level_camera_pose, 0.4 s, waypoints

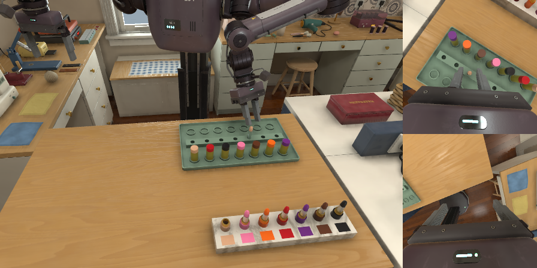R -444 317 718, 0 100 0, -98 0 18, 110. L 184 516 661, 26 88 -40, -83 -1 -56, 31. Base. Camera 1500, 1 66 75, 100 -1 0
R389579429500600500402500518110 L546629415526588460417499444031 B500500500

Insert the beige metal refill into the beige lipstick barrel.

L546641415526588460417500444031
